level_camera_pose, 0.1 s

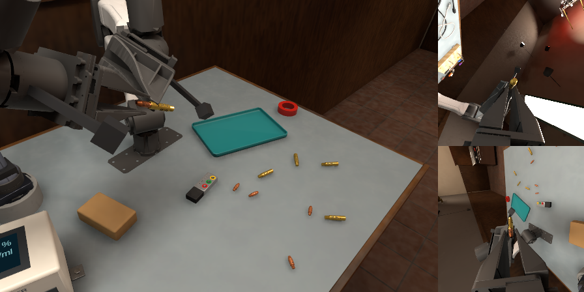R -91 217 355, 52 50 69, -21 86 -46, 19. L -77 230 381, -3 -15 -99, 52 -85 11, 9. Camera 527, 3 62 78, 100 -5 0
R477554339552550569479586454019 L481557345497485401552415511009

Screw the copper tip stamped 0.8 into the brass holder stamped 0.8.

R477554339552550569478586454014 L481557345497485401552415511004
